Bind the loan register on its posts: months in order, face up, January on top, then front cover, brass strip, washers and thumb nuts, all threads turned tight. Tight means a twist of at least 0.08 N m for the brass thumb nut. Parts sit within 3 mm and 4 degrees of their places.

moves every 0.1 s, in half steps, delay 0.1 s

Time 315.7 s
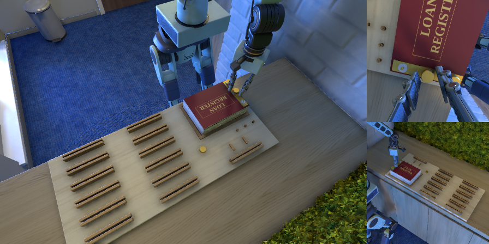C560 R559643369500600499410501544033e546510429

R500500500500392500500
R500500500500396500500
R500500500500396500500
R500500500500396500500
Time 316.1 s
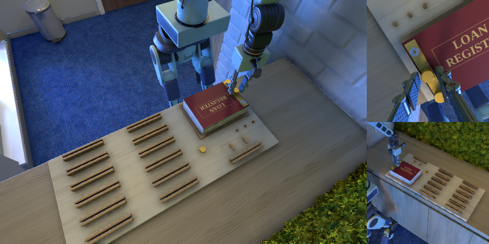C560 R559643369501600499403500474033e542509427

R500498500500394500500
R500498500500392500500
R500500500500396500500
R500502500500394500500
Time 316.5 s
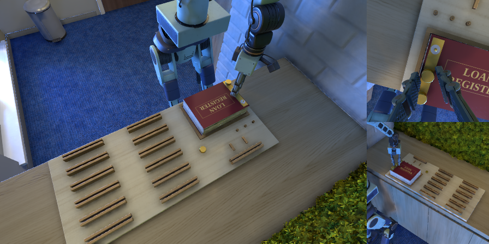C560 R559643369501600499460499408033e537508425

R500500500500396500500
R500500500500394500500e489498496
R500500500500394500500
R503500501498392501500
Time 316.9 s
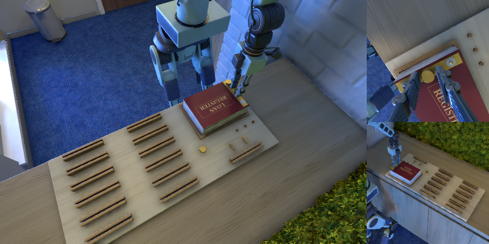C560 R559643369501600499537499407033e534508423

R500500500497394499500
R500500500500396500500
R500500500500398500500
R500500500500422500500
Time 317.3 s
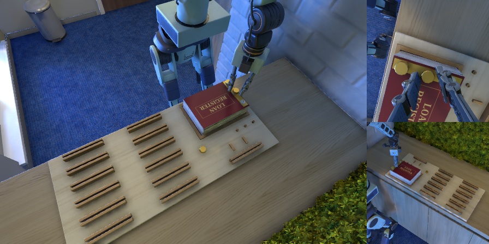C560 R559643370501600499589499454033e530508421

R500500500500452500500
R500500500500478500500
R500500500
hold
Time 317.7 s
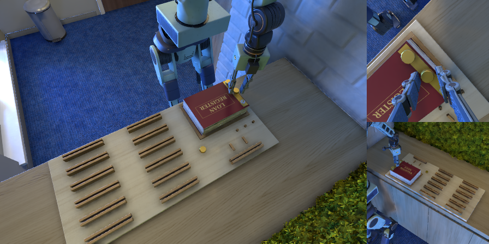C560 R559643369501600499600499503033e528508420

R500500500500500500467
R500500500
hold
hold
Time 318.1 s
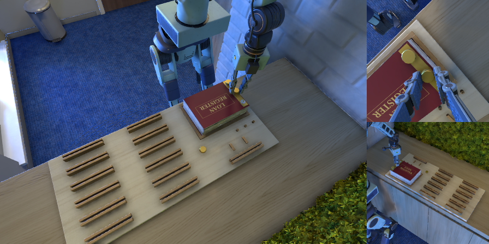C560 R559643369501600499600499503025e528508420

hold
hold
hold
hold
R503500501500544500500
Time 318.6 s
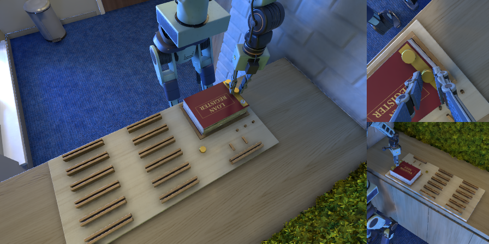C560 R559643369501600499600499503024e528508420

R501500502500590500500
R500500500500606500500
R500500500502606499500
R500500500502606499500
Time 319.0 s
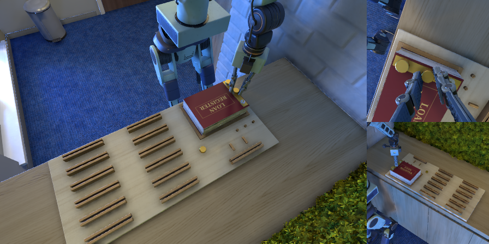C560 R559643369501600499588499452024e530508421

R501500502500608500500
R501500502500608500500
R500500500502604499500
R500500500502608499500e524502509
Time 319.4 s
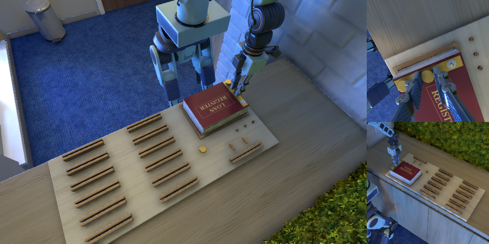C560 R559643369501600499527499404024e534508423

R500500500500606500500
R501500502500606500500
R500500500502606499500
R500500500502606499500
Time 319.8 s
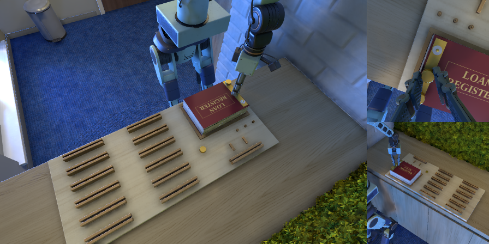C560 R559643369501600499449499414024e538508425

R500500500502608499500
R500500500502606499500
R501500502502604499500
R501500502501604497500
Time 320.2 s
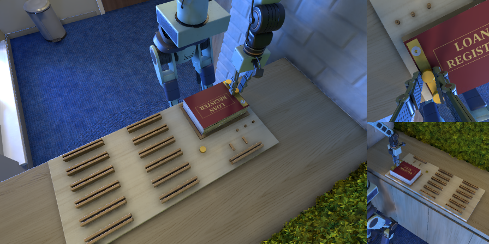C560 R559643369500600499405500468024e543509427

R500500500499606498500e527506512
R500500500500606500500
R500500500500606500500
R498500501500604500500
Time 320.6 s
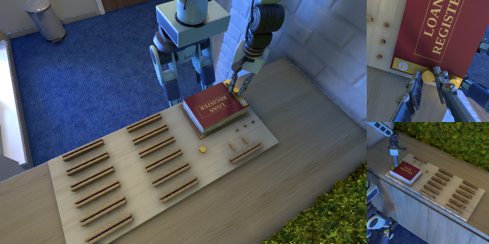C560 R559643369501600499416501555024e548510430

R498502501500604500500
R498502501500606500500
R498502501500606500500
R498502501500606500500
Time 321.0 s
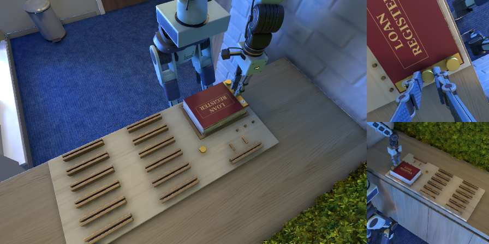C560 R559643369501600499481501598024e554512432

R498502501500604500500
R498502501500606500500e546522517
R498502501500604500500
R498502501503590501500
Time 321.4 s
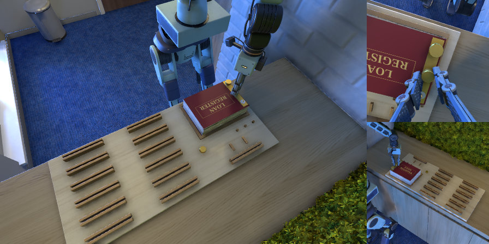C560 R559643369502600499558500582024e562515436

R498502501503574501500
R498502501501562502500
R500502500500550500500
R499502498500538500500
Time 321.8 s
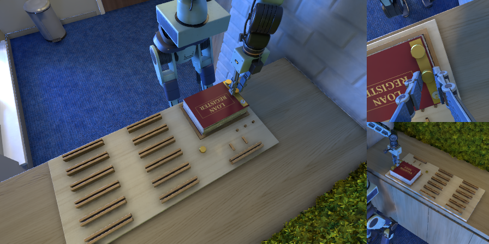C560 R559643370501600499593499536024e570520438

R499502498500528500500
R499500498498516501500
hold
hold
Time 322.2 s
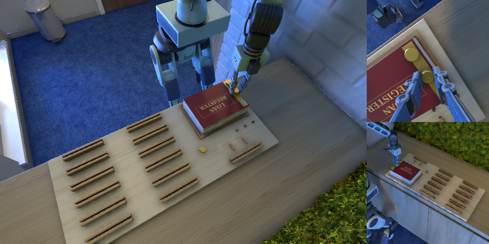C560 R559643370501600499599499517023e572521439

R497500499500502500513
hold
hold
hold
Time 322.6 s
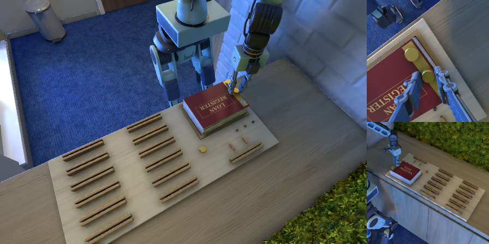C560 R559643369501600499599499516032e572521439

R501498502
R499480498
R493462490
R478458464500496500500
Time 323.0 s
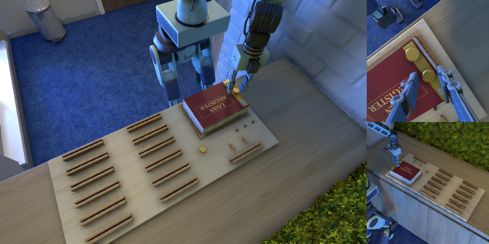C560 R559642369501600499599499516036e571521440

R462462436500492500500
R449476417502490499500
R443488411502490499500
R444496411500490500500
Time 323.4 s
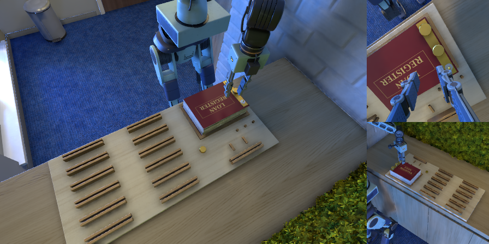C560 R551634357501600499598499521036e568520431

R443498407498490501500
R444502411498492501500
R444510409498492501500
R450536419497492499500
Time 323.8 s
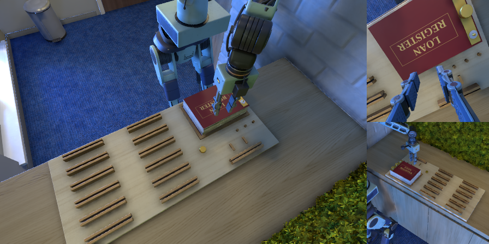C560 R539633337501600500596499528036e564527412

R457562429
R464574441497498499500
R470574450
R479556466
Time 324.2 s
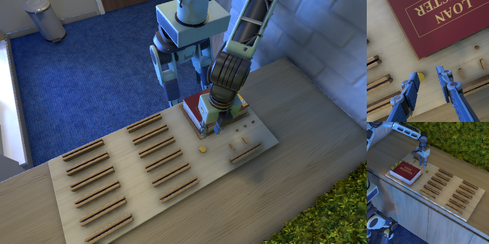C560 R529644321501600500595499532036e559539395

R489536479
R495518489498498501500e502518488
R498510494e504512494
R500504496e502504499
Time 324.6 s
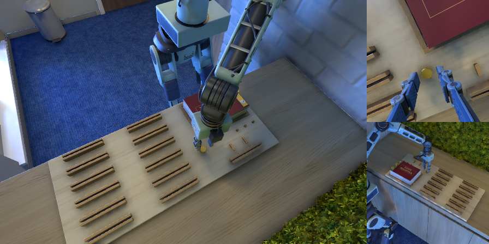C560 R526653315501600500595499532036e557546388

hold
hold
hold
R500512500498500501500
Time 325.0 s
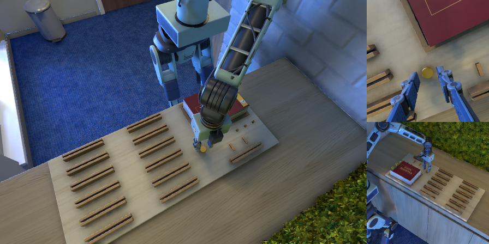C560 R526654315501600499595500533036e557547387

R499524498
R499528498
R499524498
R502514499
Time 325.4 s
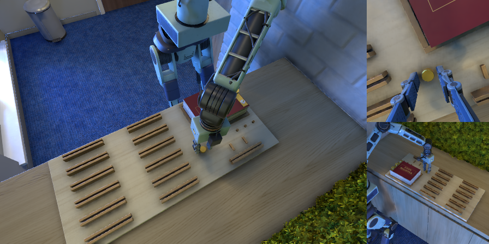C560 R525659314500600499595500533036e557549386

hold
hold
R501500502500500500464
hold
R500500500
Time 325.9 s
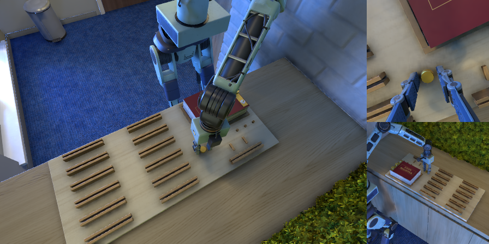C560 R526660315500600499595500533035e557550386

hold
hold
hold
R500496500
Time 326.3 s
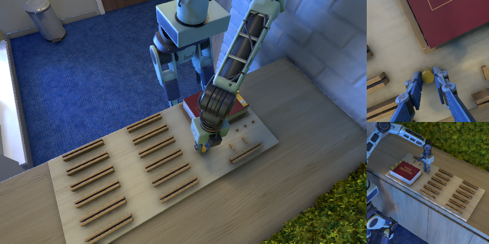C560 R526660315500600499595500533024e557550386

R501480502500496500500
R505458507500490500500
R514432513500480500500
R524416520500470500500
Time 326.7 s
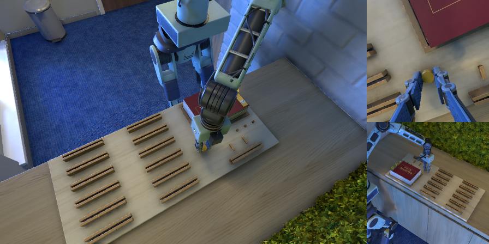C560 R526655315501600498593500536023e557547388

R532416530501466502500
R543430540501464502500
R561460552503466501500e523458560
R574484562503468501500e529466564
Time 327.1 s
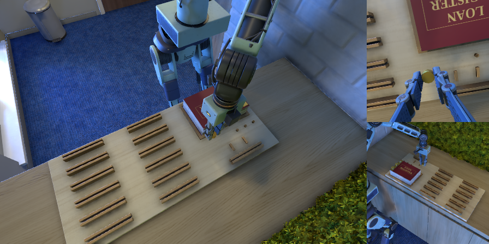C560 R532640320500600498584501555023e559534399

R579498566501468502500e526468565
R583500571500468500500e522468567
R583500571502470499500
R579502568502472499500
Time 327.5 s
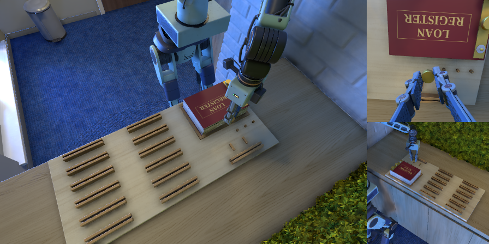C560 R550636336500600497565502576023e564526414

R576508565502472499500
R568512558501476502500
R550512542501484502500
R531512526502490499500
